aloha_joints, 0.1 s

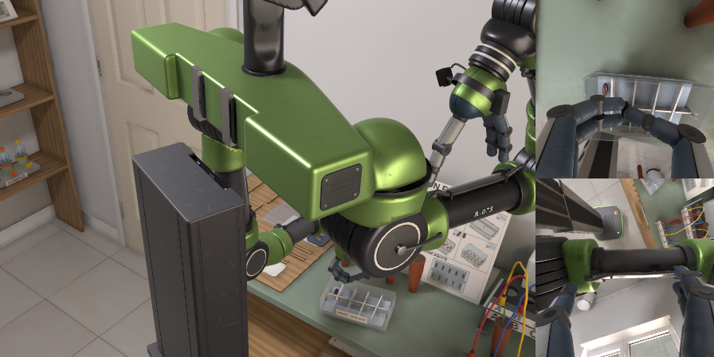R joints 4 80 131 3 109 -2, 244 -237 1645, 0 0 -100, 100 0 0, 126, tips 0 -75 146, 12 74 147, -12 74 147. L joints 16 -2 88 39 -75 102, 474 261 924, 0 0 -100, 57 -82 0, 0, tips 0 9 128, 12 -9 130, -12 -9 130. Torso joints 842. Base. Camera -432 -760 2128, 45 72 -54, 85 -53 0
[0.275, -0.032, 1.538, 0.686, -1.307, 1.783, 0.00, 0.000, 0.009, 0.128, 0.012, -0.009, 0.130, -0.012, -0.009, 0.130, 0.068, 1.396, 2.288, 0.046, 1.902, -0.037, 1.00, 0.000, -0.075, 0.146, 0.012, 0.074, 0.147, -0.012, 0.074, 0.147, 0.842, 0.000, 0.000, 0.000]

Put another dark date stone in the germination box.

[0.277, -0.023, 1.492, 0.694, -1.280, 1.757, 0.00, 0.000, 0.007, 0.128, 0.012, -0.006, 0.129, -0.012, -0.006, 0.129, 0.068, 1.396, 2.288, 0.046, 1.902, -0.037, 1.00, 0.000, -0.075, 0.146, 0.012, 0.074, 0.147, -0.012, 0.074, 0.147, 0.842, 0.000, 0.000, 0.000]
